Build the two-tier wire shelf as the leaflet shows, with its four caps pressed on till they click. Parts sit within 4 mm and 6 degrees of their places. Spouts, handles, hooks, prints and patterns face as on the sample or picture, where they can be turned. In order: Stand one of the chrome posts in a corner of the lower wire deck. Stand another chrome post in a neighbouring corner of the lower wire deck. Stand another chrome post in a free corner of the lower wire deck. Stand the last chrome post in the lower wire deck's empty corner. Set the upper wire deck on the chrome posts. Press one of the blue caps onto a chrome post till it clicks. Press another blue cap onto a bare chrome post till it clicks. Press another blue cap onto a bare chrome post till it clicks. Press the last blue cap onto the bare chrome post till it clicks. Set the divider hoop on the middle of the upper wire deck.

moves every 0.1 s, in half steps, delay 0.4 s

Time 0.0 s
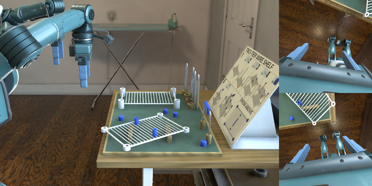C519 R457581513500600500507500400110e430539445 L419581583500600500508500400110e358543623

hold
R500496500 L500496500
R500484500e500484500 L500484500e500484500
R500466500e500466500 L500466500e500466500
R500452500e500454500 L500452500e500454500
R500444500e499452502 L500444500e499450497
R500448500e499452502 L500448500e499452497
R500452500e499454502 L500452500e501454498
R500460500e500458500 L500460500e500458500
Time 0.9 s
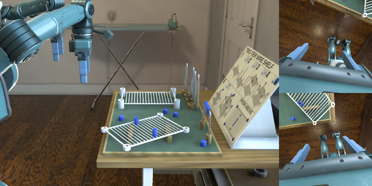C519 R457576513500600500507500400110e429536445 L419576583500600500508500400110e358540623

R500460500e500458500 L500462500e500460500
R500460500e500458500 L500460500e500460500
R500460500e500458500 L500460500e500460500
R500470500e503462497 L500470500e500464504
R500486500e503476497 L500486500e500478504
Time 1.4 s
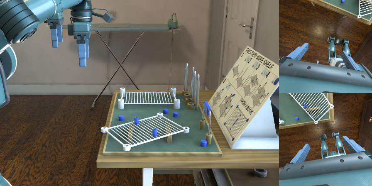C519 R457563513500600500507500400110e429524445 L419563583500600500508500400110e358527622

hold
hold
hold
hold
hold
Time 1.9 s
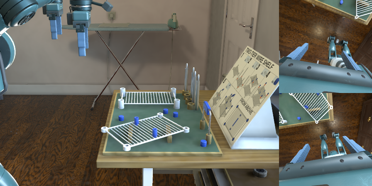C519 R457556513500600500507500400110e430514445 L419556583500600500508500400110e358518623

B505502499
B516506497
B529511495
B540515494
B549519492
B556521491
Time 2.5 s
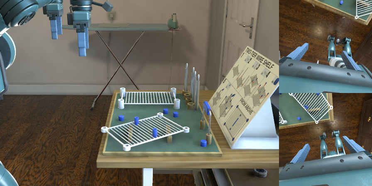C519 R458556513500600500507500400110e430514445 L420555583500600500508500400110e358518623

B561523490
B562523490
B561523490
B556521491
B550519492
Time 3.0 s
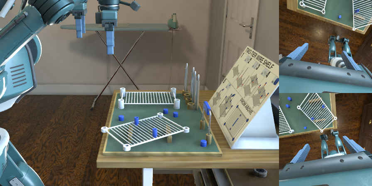C519 R481556521500600500504500400110e449514453 L445556592500600500505500400110e382518633

B541516493
B530512495
B518507497
hold
hold
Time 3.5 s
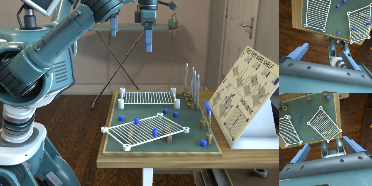C519 R511556530500600500501500400110e477514463 L478556602500600500502500400110e416518645

hold
hold
hold
hold
hold
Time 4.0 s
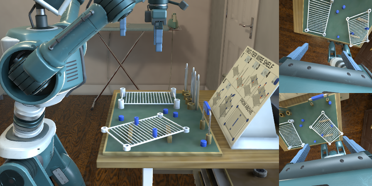C519 R517556532500600500500500400110e485514466 L484556604500600500501500400110e426518648

L499514516501496498500
L499532535501492498500
L498550560501488496500
L496560574501486496500e479588546
L495564576501486496500e471586539
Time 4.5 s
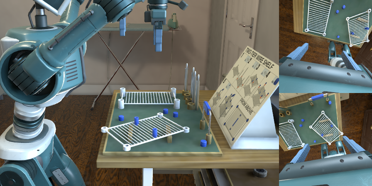C519 R517556532500600500500500400110e485514466 L484556604500600500501500400110e426518648

L496564574501486496500e469586530
L500558567504486495500e471570520
L504554562503488497500e457524503
L510552562503486497500e447476488
L525554567502484494500e466478489
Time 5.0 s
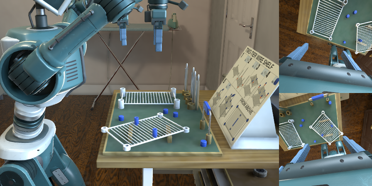C519 R517556532500600500500500400110e485514466 L483570621503600500513500401110e422536658

L546554567502480494460
L574546559502478492460
L589534545504478493460
L578518527504482495460e595628519
Re500500500 L556510516501486496460e592644508
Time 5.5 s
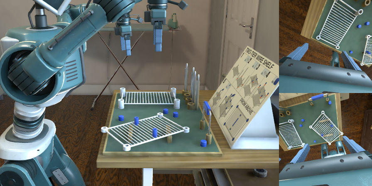C519 R517556532500600500500500400110e485514466 L487585638507600503525501403108e412541659

L547506511499490496460e587618492
L551498504501492496468e578578485
L561502500503490497500e577544480
L582502505503486497500e581518477
L601500505502484494500e589504471
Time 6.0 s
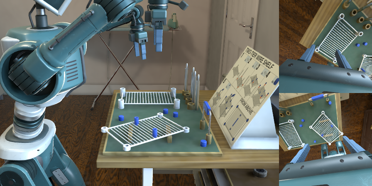C519 R517556532500600500500500400110e485514466 L504591647511599506540501408063e430564663

L610500505502484494500e586490468
L610502505502484494500e580478466
L609502507502482494500e577468463
L607502506502482492500e574468458
L601504507502482492500
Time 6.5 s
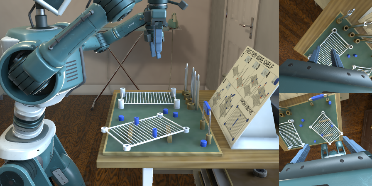C519 R517556532500600500500500400110e485514466 L525592648513599509550501414036e452575657

L586512506502484494500
L565524508
L542524507
L518516504
hold
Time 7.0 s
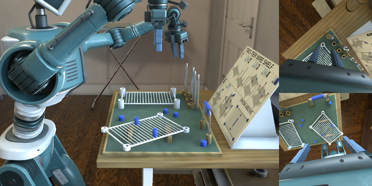C519 R517556532500600500500500400110e485514466 L552592650515598513563500422036e472568646

hold
hold
L502516501
L504530501
L505542504
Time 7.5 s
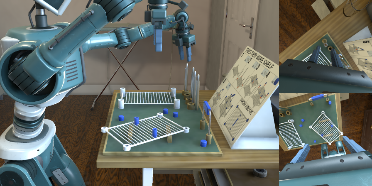C519 R517556532500600500500500400110e485514466 L559596651516598514565500424036e480567640

L505544504
L506548506
L506546506
L507542504
L507534504
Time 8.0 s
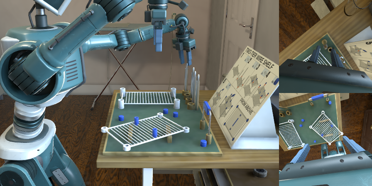C519 R517556532500600500500500400110e485514466 L560602651516598514565500424036e479569640

L503522503
hold
hold
L500498500500500500464
hold
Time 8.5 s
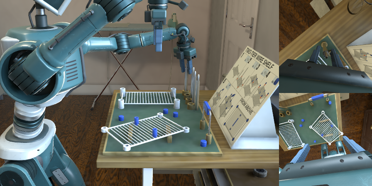C519 R517556532500600500500500400110e485514466 L561612652516598514565500424036e479573640

hold
hold
hold
hold
L500496500
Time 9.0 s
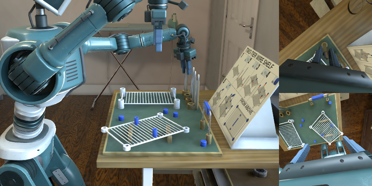C519 R517556532500600500500500400110e485514466 L562613653516598514565500424018e479573640

L500482500
L496462499
L483444495
L463434490
L440442485
L428462483
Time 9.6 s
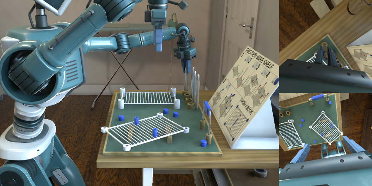C519 R517556532500600500500500400110e485514466 L562611653516598514565500424015e479573640

L439492487
L461510490
L483514495
hold
hold
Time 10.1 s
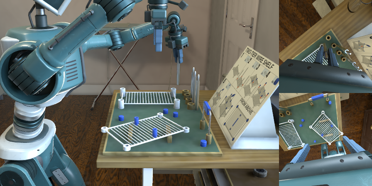C519 R517556532500600500500500400110e485514466 L549598649517598514565500424015e471570647

L501500498
L501502498
L501510498
L501518498
L500524500
L500526500
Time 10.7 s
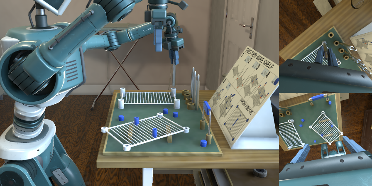C519 R517556532500600500500500400110e485514466 L546600648516598513565500424015e467571650

L500530500
L503534499
L503538499
L503538499
L502538501
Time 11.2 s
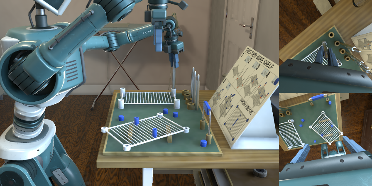C519 R517556532500600500500500400110e485514466 L545604648516598514565500424015e466573651

L502536501
L503528499
hold
hold
L502514501
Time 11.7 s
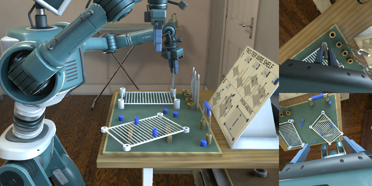C519 R517556532500600500500500400110e485514466 L545611648516598514565500424015e465575651

L502504501499502502521
L502500501
hold
hold
L498496499
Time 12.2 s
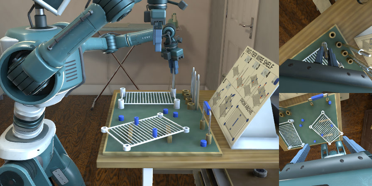C519 R517556532500600500500500400110e485514466 L545612648516598514565500424015e464575651

L497480497
L494456494
L493428487
L498416479
L530430459
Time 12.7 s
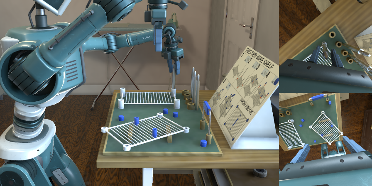C519 R517556532500600500500500400110e485514466 L546612648516598514564501423036e465575651

L560458443
L579486435500500500500
L580502439
L562518457
L539528477
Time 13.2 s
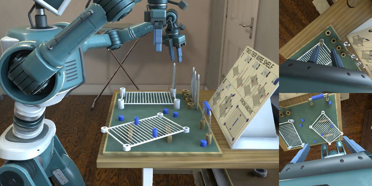C519 R517556532500600500500500400110e485514466 L549594642516598514564500423036e470570648

L519524493
hold
hold
hold
L503518503
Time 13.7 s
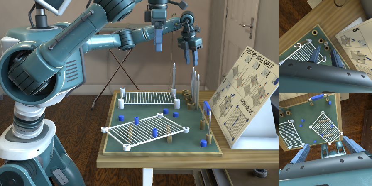C519 R517556532500600500500500400110e485514466 L564597630516598514564501424036e485567634

L506538506
L508552509
L508554509
L508552507
L506544506
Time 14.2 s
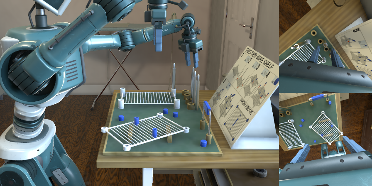C519 R517556532500600500500500400110e485514466 L565600631516598514564500423036e485568634

L505528504
Le501512496
hold
L499498497500498500464
L500498500
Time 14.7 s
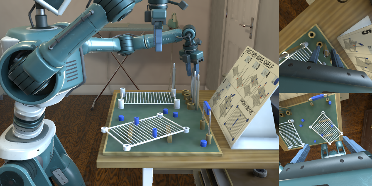C519 R517556532500600500500500400110e485514466 L567613633516598514564500423036e485573634

hold
hold
hold
hold
L500496500
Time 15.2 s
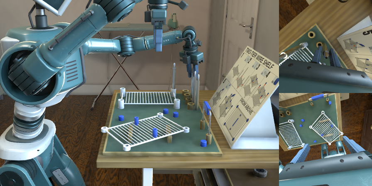C519 R517556532500600500500500400110e485514466 L567613633516598514565500424022e485575633

L500478500
L497456495
L482440478
L462436454
L445450434
L436466423e480490525
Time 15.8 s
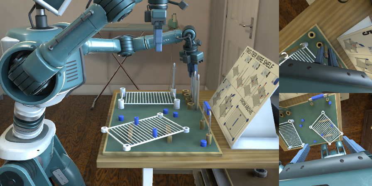C519 R517556532500600500500500400110e485514466 L567611633516598514565500424015e485574633

L434484418e477482526
L435496421e480476523
L448514438e487488515
L468528461e488504511
L486524483
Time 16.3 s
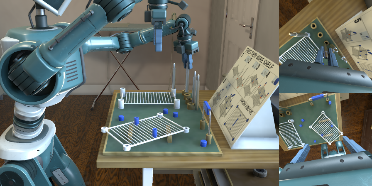C519 R517556532500600500500500400110e485514466 L557598620517597515565500424015e482571637

L495510494
hold
hold
L500508500
L499516502501502498500
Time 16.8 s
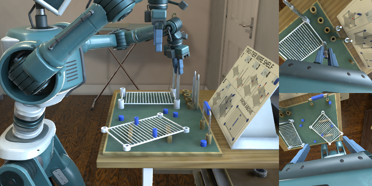C519 R517556532500600500500500400110e485514466 L546601607516598514565500424015e479569641

L499522502
L500524500500500500500
L501528498
L501532498
L500534500
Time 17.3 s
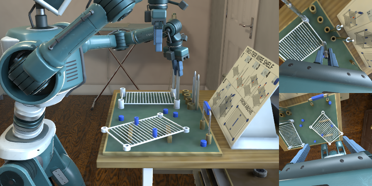C519 R517556532500600500500500400110e485514466 L546603607517598514564500423015e478570641

L502534501
L502534501
L500532500
L500524500
hold
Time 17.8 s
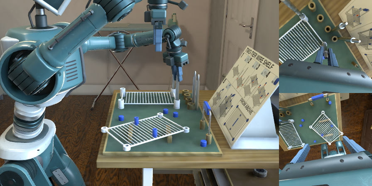C519 R517556532500600500500500400110e485514466 L545609607517598514565500424015e477572642

hold
L502512501
L502502501499500502521
L502500501
hold
hold
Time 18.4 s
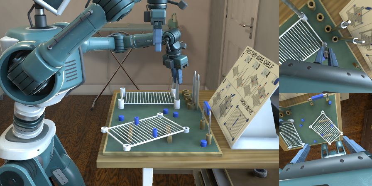C519 R517556532500600500500500400110e485514466 L545612607517597515565500424015e477573642

hold
L500500500
L498496499
L495476496
L494452494
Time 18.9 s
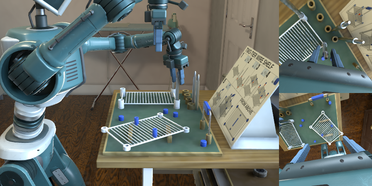C519 R517556532500600500500500400110e485514466 L545612607517598514565500424036e477573642

L493424487e510464495
L501408484497500501500e516438490
Re501498498 L533424481493500508500e534434467
L569454482486500517500
L583488484483500520500
L579506487483500520500
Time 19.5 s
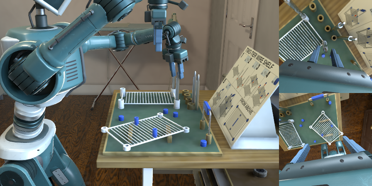C519 R517556532500600500500500400110e485514466 L544603605517598514565500424036e478569642

L564520491488500513500
L549532492
L530532497500502500500
L515520500
hold
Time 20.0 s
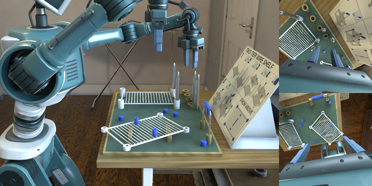C519 R517556532500600500500500400110e485514466 L560592601503600503565500424036e491558626

hold
hold
L500518500500498500500
L500538500
L499552502
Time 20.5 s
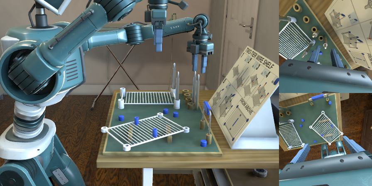C519 R517556532500600500500500400110e485514466 L567597600501600501564500423036e495559618

L500556500
L500554500
L500546500
L500526500
L500510500
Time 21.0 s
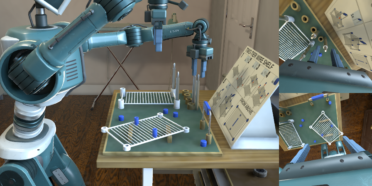C519 R517556532500600500500500400110e485514465 L567604601501600501565500424036e495562619

hold
L500500500500500500464
hold
hold
hold
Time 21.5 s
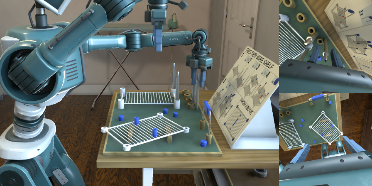C519 R517556532500600500500500400110e485514465 L567613601501600501565500424036e494566620

hold
hold
L500496500
L500478500
L494456498
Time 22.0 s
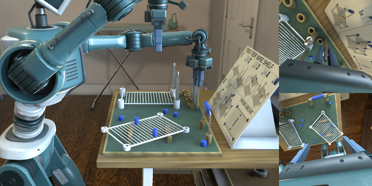C519 R517556532500600500500500400110e485514465 L567613601501600501565500424015e494566620

L471442491
L442444484
L417460478
L401478475e456500568
Re500502500 L395490475e450494564
L392492476
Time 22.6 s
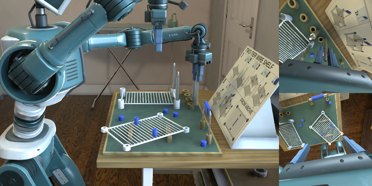C519 R517556532500600500500500400110e485514466 L564606600501600501565500424015e493563622

L392494483
L392494491
L391496501
L391494507
L392494516
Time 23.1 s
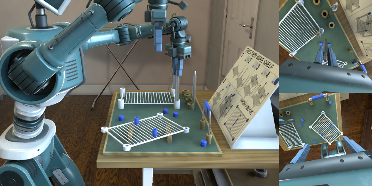C519 R517556532500600500500500400110e485514466 L540599594502600501565500424015e482562638

L395494526
L397494535
L398494539
L399500540
L406508539
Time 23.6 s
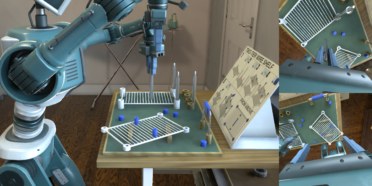C519 R517556532500600500500500400110e485514466 L512597594502600500565499424015e467563651

L430522530
L457530518
L481522507
L495510503
hold
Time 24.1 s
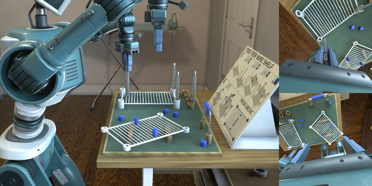C519 R517556532500600500500500400110e485514466 L486597604501600500565499424015e442562661

hold
L502508501
L502518501
L500526500
L500530500
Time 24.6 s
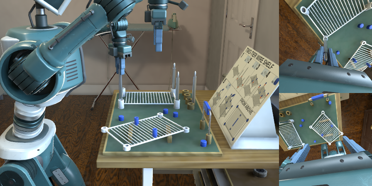C519 R517556532500600500500500400110e485514466 L480601606501600500565500424015e433562663

L500532500
L500536500
L500538500
L500536500
L500524500
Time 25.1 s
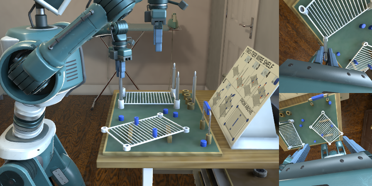C519 R517556532500600500500500400110e485514466 L480605606501600500565500424015e432562663

hold
hold
L500508500
L500500500497500501521
hold
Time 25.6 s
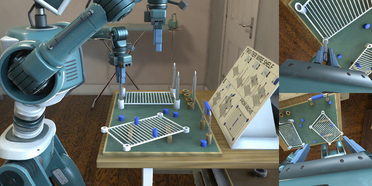C519 R517556532500600500500500400110e485514466 L480611606501600500565500424015e431563663

L500500500500500500500
hold
hold
hold
L500496500
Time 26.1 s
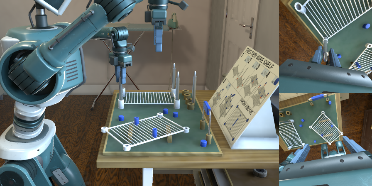C519 R517556532500600500500500400110e485514466 L480611606500600500565499424030e431563663

L500476500
L503454499
L508428500
L520416502
L555432505
Re500502500 L588462507e576494484
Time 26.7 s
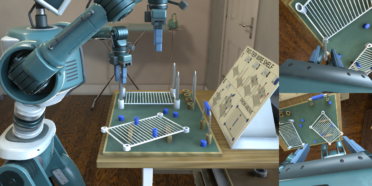C519 R517556532500600500500500400110e485514466 L480609606501600500565500424036e431563663

L606484510
L608492511
L608498509
L610500510
L612502510
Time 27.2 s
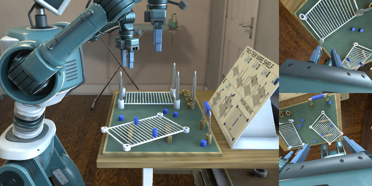C519 R517556532500600500500500400110e485514466 L491593607500600500565499424036e444562661

L610502510e562484463
L610500510e561476459
L610498511
L610500511
L612502512
